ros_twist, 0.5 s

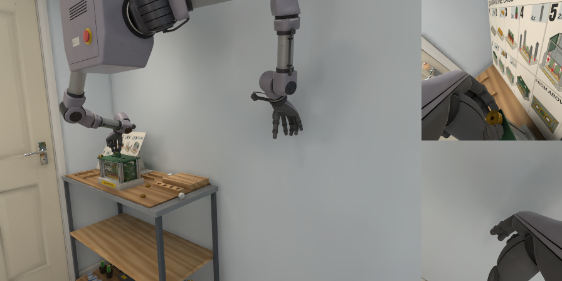R 487 -387 319, 0 0 -100, 100 0 0, 96, tips 15 -12 123, 26 105 124, 5 106 125, -16 106 122, -40 102 103. L 340 617 178, -1 0 -100, 0 -100 0, 18, tips 15 -32 123, 22 -65 125, 5 -64 125, -11 -40 62, -27 -38 56. Base. Camera -472 -864 453, 74 66 -14, 66 -75 -4

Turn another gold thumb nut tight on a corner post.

right_twist: {linear: {x: 0.000, y: 0.000, z: 0.000}, angular: {x: 0.00, y: 0.00, z: 0.00}}
right_gripper: {position: 0.096}
right_thumb: {thumb_x: 0.000, thumb_y: 0.000, thumb_z: 0.000}
right_index: {index_x: 0.000, index_y: 0.000, index_z: 0.000}
right_middle: {middle_x: 0.000, middle_y: 0.000, middle_z: 0.000}
right_ring: {ring_x: 0.000, ring_y: 0.000, ring_z: 0.000}
right_little: {little_x: 0.000, little_y: 0.000, little_z: 0.000}
left_twist: {linear: {x: 0.000, y: -0.003, z: 0.000}, angular: {x: -0.01, y: 0.01, z: -1.90}}
left_gripper: {position: 0.004}
left_thumb: {thumb_x: -0.003, thumb_y: 0.014, thumb_z: 0.006}
left_index: {index_x: 0.000, index_y: -0.009, index_z: 0.004}
left_middle: {middle_x: 0.000, middle_y: -0.007, middle_z: 0.005}
left_ring: {ring_x: 0.000, ring_y: -0.003, ring_z: -0.008}
left_little: {little_x: 0.000, little_y: -0.002, little_z: -0.005}
cmd_vel: {linear: {x: 0.000, y: 0.000}, angular: {z: 0.000}}
